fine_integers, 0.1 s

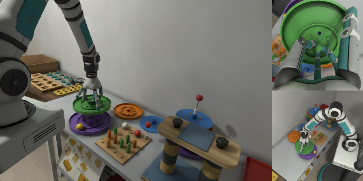R 518 46 127, 0 0 -100, 95 -30 1, 18, tips 0 -16 145, 100 -33 140, 11 14 145, -10 14 145, -89 -29 145. Base. Camera -172 -459 583, 86 31 -40, 37 -92 9
51754,4641,12682,25282,18558,29,1790,0,-1616,14526,9988,-3283,13997,1054,1439,14544,-977,1373,14528,-8862,-2856,14493,0,0,0

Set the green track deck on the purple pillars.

48904,3608,11604,25344,18554,-65,295,0,537,13062,9925,-3236,14084,-167,-337,13165,192,-214,13360,-8875,-2849,14483,0,-1,0
